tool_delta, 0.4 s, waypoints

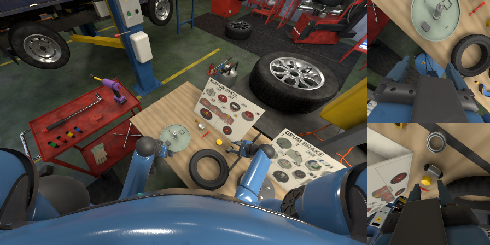R 322 810 320, -36 83 43, -21 37 -90, 45. L -113 672 238, 10 96 24, 97 -5 -22, 94. Base. Camera 892, 0 85 53, 100 0 0

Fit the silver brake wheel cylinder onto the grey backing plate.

R500500506477518460500 L500500500 B500500500
